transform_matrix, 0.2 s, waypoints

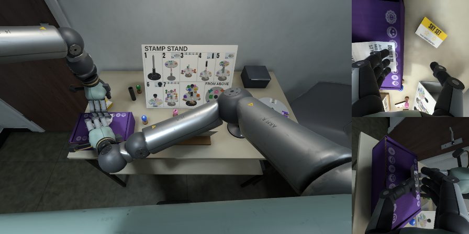R 444 289 128, 68 55 -48, 58 -1 81, 13, tips 0 1 141, 23 31 147, 0 32 143, -23 31 147. L 580 285 104, 2 0 -100, 100 -3 2, 90, tips 0 55 145, 23 -53 147, 0 -53 147, -23 -53 147. Base. Head -3 56. Camera 125 -1 670, 56 -3 -83, -5 -100 0
right matrix: -0.443 0.582 0.682 0.444 0.834 -0.011 0.551 0.289 0.328 0.813 -0.481 0.128; gripper: 0.013; thumb: 0.000 0.001 0.141; index: 0.023 0.031 0.147; middle: 0.000 0.032 0.143; ring: -0.023 0.031 0.147
left matrix: 0.029 0.999 0.020 0.580 1.000 -0.029 0.003 0.285 0.004 0.020 -1.000 0.104; gripper: 0.090; thumb: 0.000 0.055 0.145; index: 0.023 -0.053 0.147; middle: 0.000 -0.053 0.147; ring: -0.023 -0.053 0.147
base: 0.000 0.000 0.000
head: -0.052 0.977

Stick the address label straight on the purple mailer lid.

right matrix: -0.399 0.678 0.618 0.448 0.835 -0.009 0.550 0.289 0.378 0.735 -0.563 0.123; thumb: 0.000 0.002 0.141
left matrix: 0.028 0.999 0.034 0.579 1.000 -0.028 0.010 0.285 0.011 0.034 -0.999 0.099; gripper: 0.088; index: 0.023 -0.052 0.147; middle: 0.000 -0.052 0.147; ring: -0.023 -0.054 0.147
